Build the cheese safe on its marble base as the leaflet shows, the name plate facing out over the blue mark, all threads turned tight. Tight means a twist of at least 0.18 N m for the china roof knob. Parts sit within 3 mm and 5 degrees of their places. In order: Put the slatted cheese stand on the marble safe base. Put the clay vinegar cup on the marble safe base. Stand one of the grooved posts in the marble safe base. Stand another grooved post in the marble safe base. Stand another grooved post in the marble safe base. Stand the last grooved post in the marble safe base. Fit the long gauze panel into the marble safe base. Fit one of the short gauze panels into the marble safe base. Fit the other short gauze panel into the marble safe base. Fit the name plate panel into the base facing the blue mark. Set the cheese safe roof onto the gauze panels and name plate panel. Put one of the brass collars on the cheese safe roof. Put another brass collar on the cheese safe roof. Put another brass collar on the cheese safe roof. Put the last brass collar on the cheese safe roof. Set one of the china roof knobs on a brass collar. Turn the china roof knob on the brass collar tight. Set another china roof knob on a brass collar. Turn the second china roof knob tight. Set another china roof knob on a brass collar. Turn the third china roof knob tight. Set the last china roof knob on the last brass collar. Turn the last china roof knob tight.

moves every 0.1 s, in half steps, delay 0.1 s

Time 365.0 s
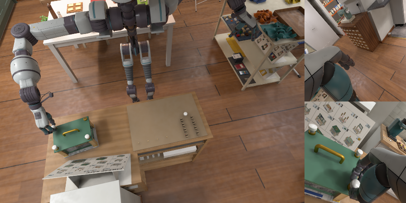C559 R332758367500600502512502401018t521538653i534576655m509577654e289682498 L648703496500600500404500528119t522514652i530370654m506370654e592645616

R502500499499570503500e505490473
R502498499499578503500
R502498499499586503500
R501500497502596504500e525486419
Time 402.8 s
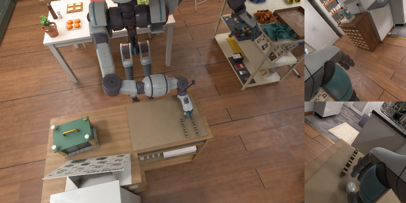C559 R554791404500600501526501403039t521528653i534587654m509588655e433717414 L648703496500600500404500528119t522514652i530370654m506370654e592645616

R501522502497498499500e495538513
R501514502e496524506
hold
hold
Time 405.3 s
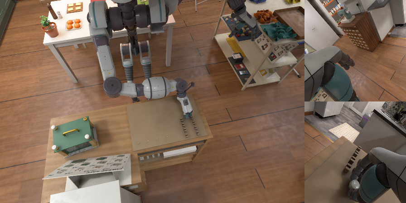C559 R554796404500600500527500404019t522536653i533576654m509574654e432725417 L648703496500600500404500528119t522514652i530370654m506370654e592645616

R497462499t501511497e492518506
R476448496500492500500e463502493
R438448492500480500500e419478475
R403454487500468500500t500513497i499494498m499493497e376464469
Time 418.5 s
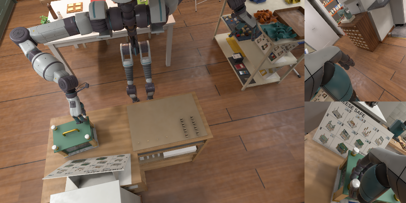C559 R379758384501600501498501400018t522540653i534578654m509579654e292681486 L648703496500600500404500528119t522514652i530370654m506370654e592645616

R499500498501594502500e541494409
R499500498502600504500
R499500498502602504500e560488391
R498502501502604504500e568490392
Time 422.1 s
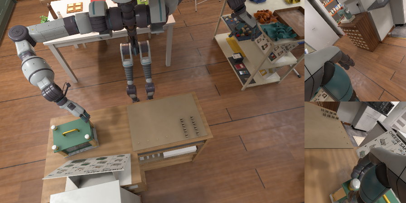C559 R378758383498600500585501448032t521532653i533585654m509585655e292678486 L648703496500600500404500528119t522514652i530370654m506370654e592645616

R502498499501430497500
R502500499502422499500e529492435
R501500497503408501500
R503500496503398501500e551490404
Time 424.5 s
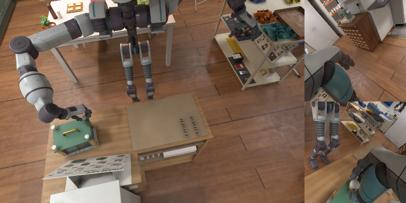C559 R379758383500600500586500552021t521536653i534578655m509578655e306677457 L648703496500600500404500528119t522514652i530370654m506370654e592645617

R498500501500590500500t502510498i499496499m500493498
R499500503497596499500t502514496i499493498m499493497
R499500503497592499500e457504585
R499500503497582499500t502514496i499493498m499492497
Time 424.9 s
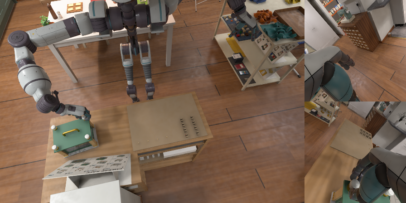C559 R379759383499600500600501492018t521538653i533578654m509576654e298677471 L647703496500600500404500528119t522514652i530370654m506370654e592645616

R501500502497572499500t502513497
R501500502496566497500
R499500503497564499500m500493498
R500500504500562500500e490500529
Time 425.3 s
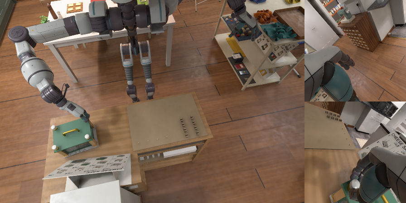C559 R379759383499600501582501442018t521537653i533577654m508575654e293678484 L648703496500600500404500528119t522514652i530370654m506370654e591645616

R502500504500562500500
R504500503498562501500
R502500504498562501500
R501500502498562501500
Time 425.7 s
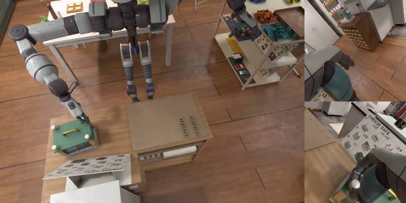C559 R379758383499600501548502412018t520538653i533577654m509576655e291678488 L647703496500600500404500528119t522514652i530370654m506370654e592645616

R503500501498564501500
R503500501498572501500
R503500501499578503500
R503500501501586502500e528486429
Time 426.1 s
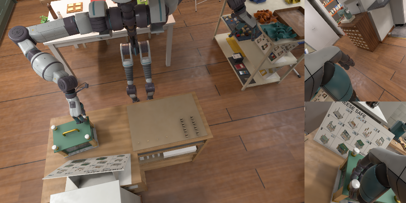C559 R379759383501600501500501400018t521538653i533577654m509576655e292679485 L647703496500600500404500528119t522514652i530370654m506370654e592645616

R504500500501594502500
R504500500502600504500e554482392
R504500500502602504500
R504500498502604504500e569492391
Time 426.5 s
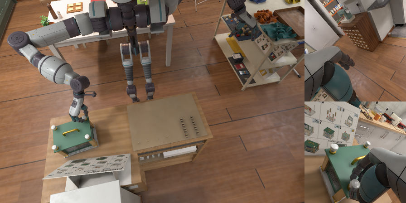C559 R379759383502600501436502423018t521538653i533577654m509576655e300676469 L647703496500600500404500528119t522514652i530370654m506370654e592645616

R504500498503604505500
R504500498503602505500e571500408
R503500496504602503500e564496425
R503500496504584503500e551484444
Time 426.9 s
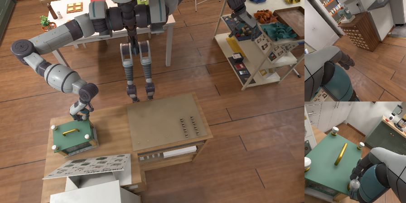C559 R379759383502600500401502488018t521538653i533577654m509576655e312676449 L648703496500600500404500528119t522514652i530370654m506370654e592645616

R503500496504544503500
R502500499501514502500
R502500499501502502500
hold
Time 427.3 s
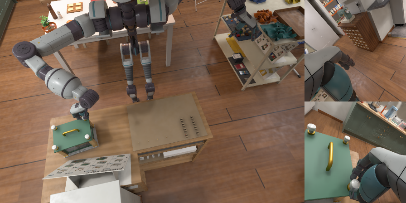C559 R379759383501600500402501518018t521538653i533577654m509576655e319674442 L648703496500600500404500528119t522514652i530370654m506370654e592645616

R501500497t503512497m500493497
Rt502507498i500496499m500496498
R502500499500498500500t500501500i500499500m500499500
R502500499500494500500t500499500i500501500m500501500
R502500499500486500500
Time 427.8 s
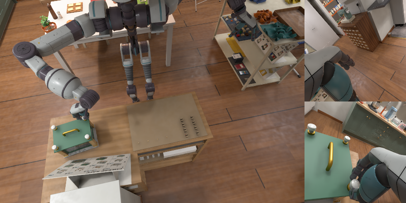C559 R379759383500600501402500517019t521537653i534578655m509576655e319674442 L648703496500600500404500528119t522514652i530370654m506370654e592645617

R500500500499464498500t500499500i500501500m500501500e485490516
R500500500499430498500t500499500i500501500m500501500
R498500501500404500500t500496500i500504500m500504500e447490561
R498498501499394498500t500494500i500507499m500509499
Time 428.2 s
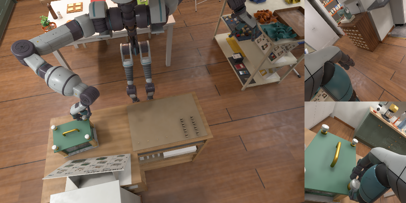C559 R380759383501600502401501489022t521536653i534580655m509578655e315673446 L648704495500600500404500528119t522514652i530370654m506370654e591645616

R499500503499394498500t501496500i500505500m500509499e433500592
R497502504497394499500i500502500m500504499
R498498501496396497500m500499500
R498500501498400496500i500499500e440520611
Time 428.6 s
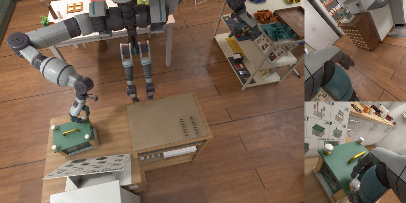C559 R379759383499600502437501422034t521531653i534586655m509587654e303673463 L648703496500600500404500528119t522514652i530370654m506370654e592645617

R498500501498406496500
R498500501497416495500
R497500499499426494500
R497500499500430496500
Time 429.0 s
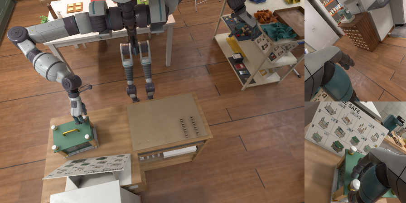C559 R379759384498600501501501400033t521531653i534585655m509585654e293677482 L647703496500600500404500528119t522514652i530370654m506370654e592645617

R497500499501436497500
R497500499501440497500e494496514
R496500497500442496500
R496500497500442496500
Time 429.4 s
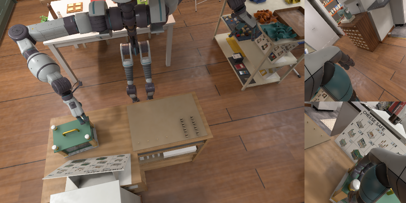C559 R379759384498600500548502412033t521531653i534585655m509585654e291678488 L647703496500600500404500528119t522514652i530370654m506370654e592645617

R497500499501442497500
R499500498502442499500
R499500498504442498500
R501500497504436498500
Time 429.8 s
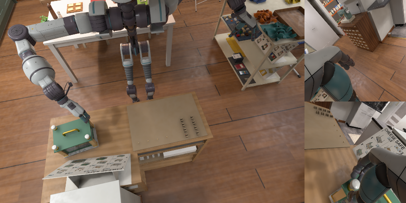C559 R379759383498600499581501441033t521531653i534585655m509585654e292677486 L647703496500600500404500528119t522514652i530370654m506370654e592645616

R500500500504430498500
R502500499502424499500
R502500499503412501500
R502502499504402500500
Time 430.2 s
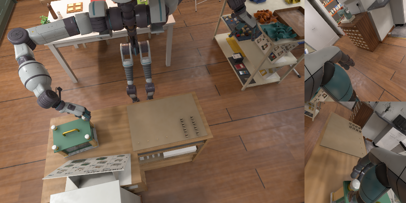C559 R379759383499600498599501488033t521531653i534585655m509585654e296677476 L647703496500600500404500528119t522514652i530370654m506370654e592645616

R502500499504396500500e557492401
R503500496504404500500
R503498496504440503500
hold
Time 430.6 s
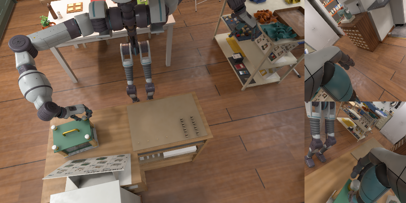C559 R379759383501600498583500556033t521531653i534585655m509585654e306676458 L648703495500600500404500528119t522514652i530370654m506370654e592645616

hold
hold
hold
R502500499502500499500
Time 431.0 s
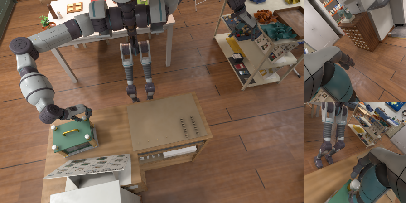C559 R379759383500600499577501564033t521531653i534585655m509585654e308676455 L647703496500600500404500528119t522514652i530370654m506370654e592645616

Rt500503500i500496500m500496500
R500500500500502500500t500504500i500495500m500495500
Rt500504500i500495500m500495500
R498500501500502500500t500504500i500495500m500495500
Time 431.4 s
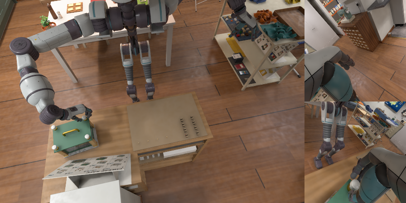C559 R379759383500600500577500563028t522533653i534582655m509582654e308677455 L648703496500600500404500528119t522514652i530370654m506370654e592645616

R500500500500506500500t500504500i500495500m500495500
R499500498500512500500t500504500i500495500m500498500
R499500498500524500500t499500500i500499500
R500500500500542500500t500505499i499498499m500497499e478496533
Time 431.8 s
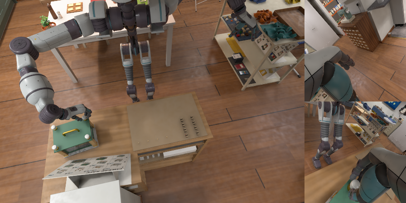C559 R379759383500600500580500560020t521536653i534577655m509578655e307677456 L648703496500600500404500528119t522514652i530370654m506370654e592645617

R498500501499568498500t501510497i499495498m500494497
R498500501499590498500t502514496i499493498m500492497
R498500501499596498500e454504584
R501500502497592499500
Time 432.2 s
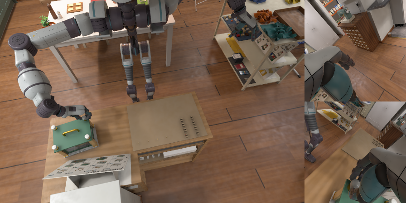C559 R379759383499600501599501517018t521538653i534576655m509577654e300677467 L648703496500600500404500528119t522514652i530370654m506370654e592645616

R501500502497582499500i498493498
R501500502497572499500
R500500500497566499500
R500500500497564499500
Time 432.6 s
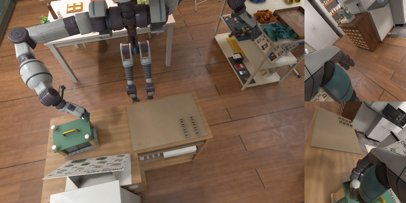C559 R379759383499600501591501458018t521538653i534576655m509577654e294678482 L648703496500600500404500528119t522514652i530370654m506370654e592645617

R499500503498562501500
R499500503498560501500
R501500502498560501500
R501500502498562501500
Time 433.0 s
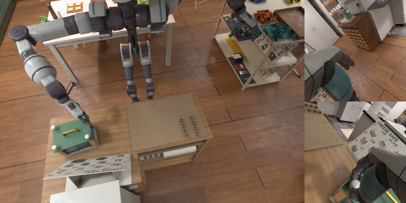C559 R379759383499600501562501422018t522538653i534576655m509577655e291679488 L648703496500600500404500528119t522514652i530370654m506370654e592645617

R501500502498564501500
R501500502498566501500
R501500502501570502500e510490466
R501500502501578502500
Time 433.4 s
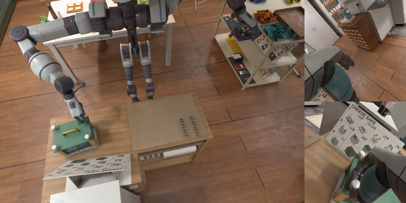C559 R379759383500600501520501402018t521538653i534576655m509577655e292680487 L647703496500600500404500528119t522514652i530370654m506370654e592645616

R502500499501586502500
R503500501502594504500e541486407
R503500501502600504500
R503500501503602505500e563484387
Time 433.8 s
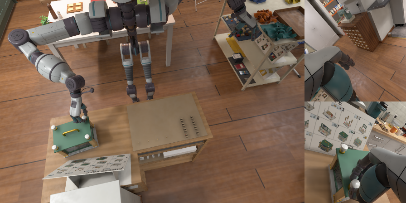C559 R379759383502600501459502409018t522538653i534576655m509577655e297677474 L647703496500600500404500528119t522514652i530370654m506370654e592645616

R503500501503604505500
R503500501503604505500e569494400
R502500499504602505500
R502500499504602503500e562498426
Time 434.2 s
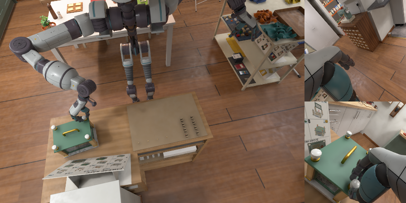C559 R379759383502600500408502462018t522538653i534576655m509577655e309676453 L648703495500600500404500528119t522514652i530370654m506370654e592645616

R502500499504584503500e549482445
R503498501504544503500
hold
hold
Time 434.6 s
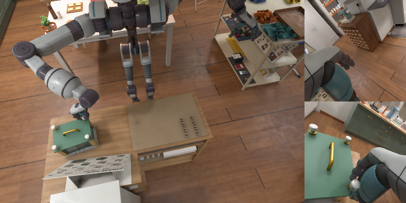C559 R379759383501600500401501517018t522538653i534576655m509577655e318674443 L648703495500600500404500528119t522514652i530370654m506370654e592645617

hold
Rt500507499i499496499m500496499
R502500499500496500500t500501500i500499500m500499500
R502500499500488500500t500499500i500501500m500501500
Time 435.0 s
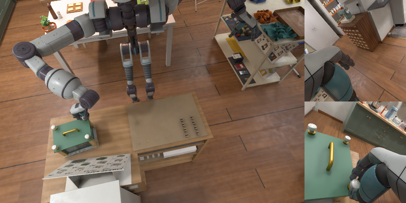C559 R379759383501600501402501517018t522538653i534576655m509577655e319674442 L647703496500600500404500528119t522514652i530370654m506370654e592645617

R500500500500476500500
R500500500500444500500t500499500i500501500m500501500e474488528
R500500500500412500500t500499500m500501500
R499500503499398498500t500495500i500504500m500505500e445492569
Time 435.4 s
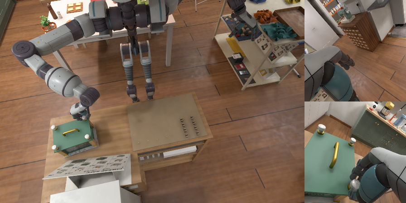C559 R380759383501600501400501496022t522536653i534578655m509579655e317673445 L648703496500600500404500528119t522514652i530370654m506370654e592645617

R499500503499394498500t500494500i500507499m500507499
R499498503499394498500t500496500i500506499e431508600
R498498501498394496500i500503500m500502500
R498500501498398496500e437516613
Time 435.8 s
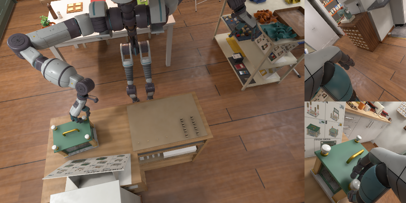C559 R380759383499600502431501427033t522531653i534584654m509585654e304673461 L648703496500600500404500528119t522514652i530370654m506370654e591645617

R497500504498402496500
R496498502497412495500
R496500500497422495500
R497500499498428496500
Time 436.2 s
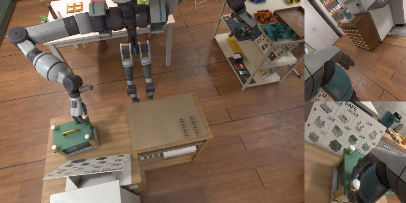C559 R379759384498600502496502400033t522531653i534585655m509585655e294676481 L648703496500600500404500528119t522514652i530370654m506370654e592645617

R499500498500434496500
R496500497500440496500e493498519
R496500497501442497500
R497500499501442497500
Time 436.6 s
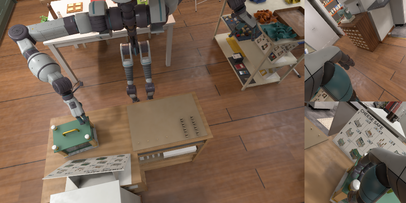C559 R379759383498600501544501410033t522531653i534585655m509585655e291678488 L648703496500600500404500528119t522514652i530370654m506370654e592645617

R497502499501442497500
R499500498501442497500
R499500498503442496500
R501500497504438498500
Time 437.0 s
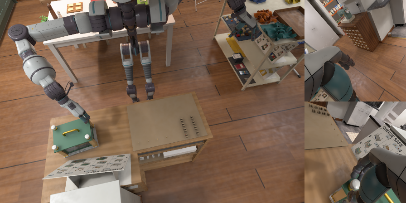C559 R379759383498600499578501437033t522531653i534585655m509585655e292677486 L647703496500600500404500528119t522514652i530370654m506370654e592645616

R499500498502432499500
R500498500502428499500
R500500500502418499500
R502502499504404500500
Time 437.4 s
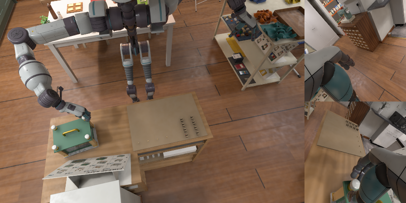C559 R378759383499600499598501481033t522531653i534585655m509585655e295677478 L648703496500600500404500528119t522514652i530370654m506370654e592645616

R502502499504396500500e557494397
R503500496504396500500
R503498496503424501500
R504498498504466503500
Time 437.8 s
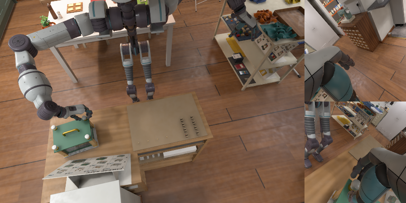C559 R379759383501600498586500552033t522531653i534585655m509585655e305677460 L647703496500600500404500528119t522514652i530370654m506370654e592645616

R499498503
hold
hold
hold
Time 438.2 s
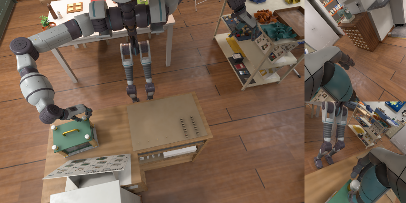C559 R379759383500600499577500564033t522531653i534585655m509585655e308677455 L647703496500600500404500528119t522514652i530370654m506370654e592645616

Rt500503500i500497500m500497500
R501500497500502500500t500505500i500494500m500495500
Rm500495500
R498500501500504500500t499504500i500494500m500494500
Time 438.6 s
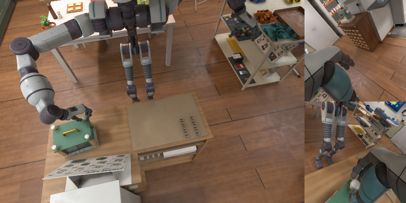C559 R379759383500600500577500563028t522533653i534582655m509583655e308677455 L648703496500600500404500528119t522514652i530370654m506370654e592645616

R498500501500506500500t499503500i500494500m500495500
R500500500500510500500t500504500i500494500m500494500
R500500500500524500500t500501500i499498499m500498499e488496517
R499502498500542500500t501507498i499497498m500496497
